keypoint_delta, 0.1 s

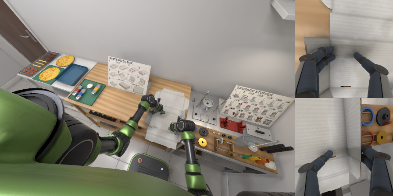R 238 866 252, 31 95 6, 91 -28 -32, 56, tips 0 -37 146, 12 36 146, -12 36 147. L 89 873 421, 8 99 12, 94 -4 -33, 46, tips 0 33 145, 12 -32 147, -12 -28 146. Base. Camera 1737, 0 84 55, 100 0 0

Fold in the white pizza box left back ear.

R498513500489506501522491490t500479500i500495499m500499500 L500498501504501497494501500t500502500i500497500m500493500
